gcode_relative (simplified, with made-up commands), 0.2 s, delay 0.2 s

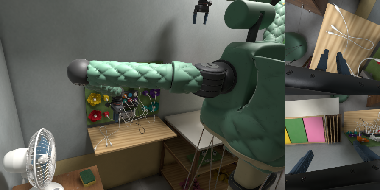R 659 -336 883, 0 0 -100, 0 100 0, 110. L 691 370 200, 0 9 -100, 100 -5 0, 22. Base. Camera -403 910 906, 76 -53 -38, -56 -83 5

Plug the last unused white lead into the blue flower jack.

T1 G91 G1 X0.3 Y-0.2 Z-0.2
T2 G91 G1 X0.3 Y17.2 Z-34.5 A5.2 B1.5 C14.6 S22.5
